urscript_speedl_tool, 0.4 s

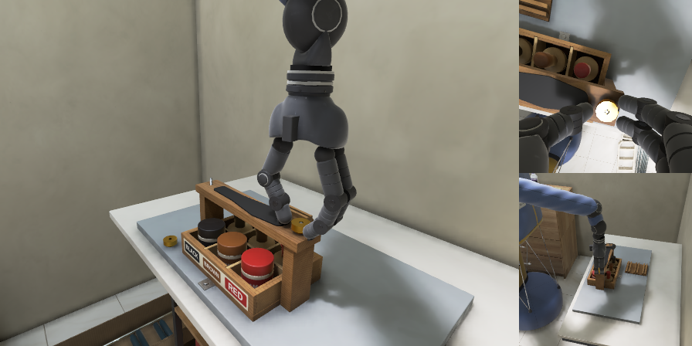R 66 197 395, 0 100 0, 79 0 -62, 31, tips 0 -28 177, 15 26 178, -15 26 178. Base. Camera 376, 1 31 95, 100 -3 0

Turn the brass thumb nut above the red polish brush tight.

speedl(in_tool([0.002, -0.001, 0.001, 0.00, 0.00, 0.00]), a=5)
rq_move(220)
set_thumb([0.000, 0.012, -0.002])
set_index([0.000, -0.009, 0.000])
set_middle([0.000, -0.010, 0.000])
set_base([0.000, 0.000, 0.000])
